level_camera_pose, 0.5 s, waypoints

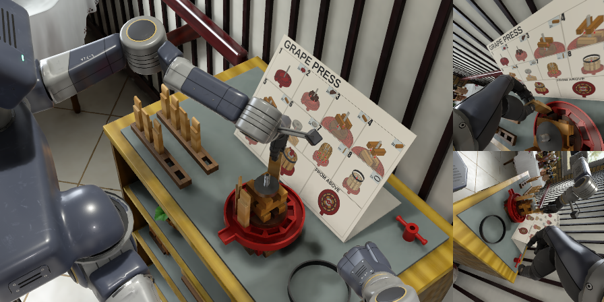R 253 905 500, 46 82 34, -59 0 81, 29, tips 15 16 125, 15 77 125, 6 43 74, -10 41 66, -21 39 60. L 111 950 838, 0 100 0, -33 0 -94, 2, tips 15 -38 124, 22 -55 126, 6 -55 125, -10 -42 56, -22 -42 51. Base. Camera 1143, 0 75 66, 100 0 0
R563726375546582534441500581029t500500500i500500500m500500500r500500500l500500500 L528738459500600500467500406002t500500500i500500500m500500500r500500500l500500500 B500500500

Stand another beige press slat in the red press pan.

Ri500499500m500500499r500500499 L527738457503600502469503405000t504472487i498516493m499513493
